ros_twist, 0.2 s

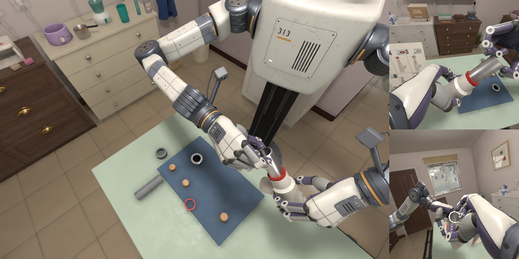R 491 73 1157, -26 87 -42, 76 45 47, 22, tips 16 21 107, 17 73 107, 6 44 74, -9 40 66, -21 39 59. L 502 148 1075, -19 -55 -81, -98 14 14, 44, tips 11 -17 124, 24 -76 125, 6 -77 126, -10 -42 56, -22 -41 51. Base. Camera 720 55 1529, -44 -35 -83, -57 82 -4

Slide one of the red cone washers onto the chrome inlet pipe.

right_twist: {linear: {x: -0.007, y: 0.003, z: 0.006}, angular: {x: 0.60, y: 0.37, z: 0.38}}
right_gripper: {position: 0.019}
right_thumb: {thumb_x: 0.000, thumb_y: 0.000, thumb_z: 0.000}
right_index: {index_x: -0.003, index_y: -0.008, index_z: -0.001}
right_middle: {middle_x: 0.000, middle_y: 0.000, middle_z: 0.000}
right_ring: {ring_x: 0.000, ring_y: 0.000, ring_z: 0.000}
right_little: {little_x: 0.000, little_y: 0.000, little_z: 0.000}
left_twist: {linear: {x: 0.000, y: 0.000, z: 0.000}, angular: {x: 0.00, y: 0.00, z: 0.00}}
left_gripper: {position: 0.029}
left_thumb: {thumb_x: 0.000, thumb_y: 0.000, thumb_z: 0.000}
left_index: {index_x: 0.000, index_y: 0.000, index_z: 0.000}
left_middle: {middle_x: 0.000, middle_y: 0.000, middle_z: 0.000}
left_ring: {ring_x: 0.000, ring_y: 0.000, ring_z: 0.000}
left_little: {little_x: 0.000, little_y: 0.000, little_z: 0.000}
cmd_vel: {linear: {x: 0.000, y: 0.000}, angular: {z: 0.00}}
